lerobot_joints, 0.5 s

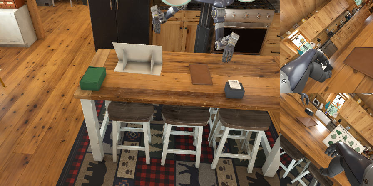R joints 76 49 -63 112 82 -80 -28, 430 -233 168, 17 19 -97, 64 73 26, 52, tips 14 14 125, 21 80 126, 4 80 126, -13 81 122, -28 83 109. L joints 61 28 -12 97 38 -65 -30, 489 524 157, 47 17 -87, -84 -20 -50, 26, tips 15 -26 124, 21 -67 125, 4 -67 125, -13 -68 121, -28 -70 109. Torso joints 657. Base. Camera 2181 1186 1170, -56 -54 -62, -69 73 -2
{"right_j1.pos": 76.4, "right_j2.pos": 49.3, "right_j3.pos": -62.5, "right_j4.pos": 112.5, "right_j5.pos": 81.6, "right_j6.pos": -80.1, "right_j7.pos": -28.2, "right_grip.pos": 54, "right_thumb_x.pos": 14.4, "right_thumb_y.pos": 13.7, "right_thumb_z.pos": 124.5, "right_index_x.pos": 21.1, "right_index_y.pos": 80.4, "right_index_z.pos": 125.6, "right_middle_x.pos": 4.2, "right_middle_y.pos": 80.5, "right_middle_z.pos": 125.6, "right_ring_x.pos": -12.7, "right_ring_y.pos": 81.1, "right_ring_z.pos": 121.7, "right_little_x.pos": -27.9, "right_little_y.pos": 82.8, "right_little_z.pos": 109.3, "left_j1.pos": 61.0, "left_j2.pos": 28.4, "left_j3.pos": -12.0, "left_j4.pos": 96.8, "left_j5.pos": 37.8, "left_j6.pos": -65.0, "left_j7.pos": -30.3, "left_grip.pos": 27, "left_thumb_x.pos": 15.1, "left_thumb_y.pos": -26.4, "left_thumb_z.pos": 123.8, "left_index_x.pos": 21.3, "left_index_y.pos": -67.2, "left_index_z.pos": 125.1, "left_middle_x.pos": 4.3, "left_middle_y.pos": -67.2, "left_middle_z.pos": 125.1, "left_ring_x.pos": -12.7, "left_ring_y.pos": -67.6, "left_ring_z.pos": 121.1, "left_little_x.pos": -27.7, "left_little_y.pos": -69.8, "left_little_z.pos": 108.8, "t1.pos": 657.1, "forward.pos": 0.0, "left.pos": 0.0, "turn_left.pos": 0.0}

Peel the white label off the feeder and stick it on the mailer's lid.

{"right_j1.pos": 76.5, "right_j2.pos": 49.2, "right_j3.pos": -62.5, "right_j4.pos": 112.5, "right_j5.pos": 81.6, "right_j6.pos": -80.1, "right_j7.pos": -28.2, "right_grip.pos": 54, "right_thumb_x.pos": 14.6, "right_thumb_y.pos": 13.4, "right_thumb_z.pos": 124.5, "right_index_x.pos": 21.1, "right_index_y.pos": 80.6, "right_index_z.pos": 125.7, "right_middle_x.pos": 4.3, "right_middle_y.pos": 80.6, "right_middle_z.pos": 125.8, "right_ring_x.pos": -12.7, "right_ring_y.pos": 81.6, "right_ring_z.pos": 121.7, "right_little_x.pos": -27.5, "right_little_y.pos": 83.7, "right_little_z.pos": 109.3, "left_j1.pos": 53.8, "left_j2.pos": 32.1, "left_j3.pos": -7.6, "left_j4.pos": 85.3, "left_j5.pos": 13.8, "left_j6.pos": -46.4, "left_j7.pos": -8.8, "left_grip.pos": 27, "left_thumb_x.pos": 15.3, "left_thumb_y.pos": -26.2, "left_thumb_z.pos": 123.9, "left_index_x.pos": 21.5, "left_index_y.pos": -67.2, "left_index_z.pos": 125.2, "left_middle_x.pos": 4.3, "left_middle_y.pos": -67.0, "left_middle_z.pos": 125.0, "left_ring_x.pos": -12.8, "left_ring_y.pos": -67.6, "left_ring_z.pos": 121.2, "left_little_x.pos": -27.7, "left_little_y.pos": -69.7, "left_little_z.pos": 108.8, "t1.pos": 657.1, "forward.pos": 0.2, "left.pos": 0.2, "turn_left.pos": 0.0}
